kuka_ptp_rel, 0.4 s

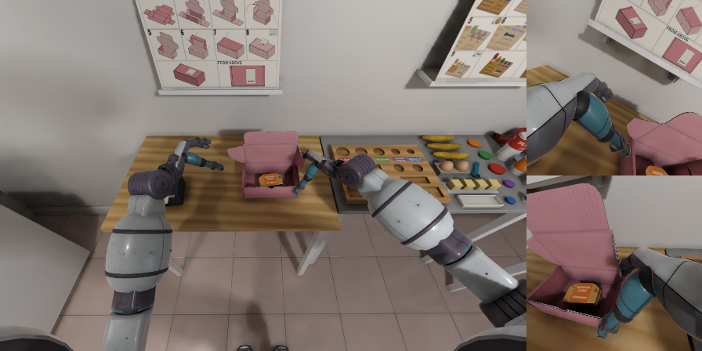R joints 30 43 -36 106 49 -44 49, 648 -125 65, -1 61 -79, 100 0 -1, 119, tips 21 -16 151, 30 130 153, 7 127 155. L joints 11 12 4 116 34 -52 48, 667 187 158, 43 -74 -52, -88 -48 -4, 110, tips 22 7 154, 30 -123 155, 6 -123 154. Torso joints 547. Base. Head 0 52. Camera 132 1 719, 62 0 -79, 0 -100 0

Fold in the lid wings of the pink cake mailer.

R: PTP_REL {A1 0.10, A2 -0.05, A3 0.02, A4 0.09, A5 -0.15, A6 -0.15, A7 0.11}
R: GRIP(108.4)
L: PTP_REL {A1 3.44, A2 -2.61, A3 -7.91, A4 -0.27, A5 -18.06, A6 -1.33, A7 22.44}
